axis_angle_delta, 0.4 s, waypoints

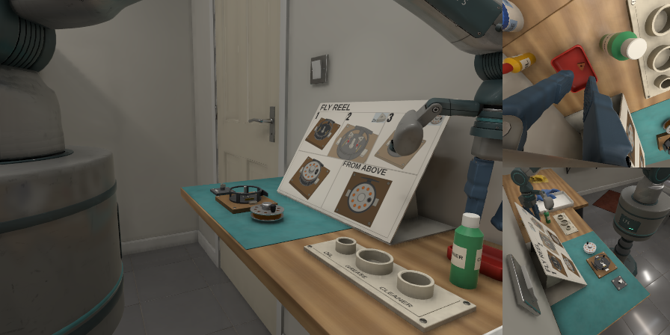R 572 -462 72, -1 8 -100, -46 88 8, 22. Base. Camera -20 -566 248, 68 71 -18, 73 -69 0

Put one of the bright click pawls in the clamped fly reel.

position: -7.1 14.3 2.7; rotation: 0.00 -0.15 0.99 9.9
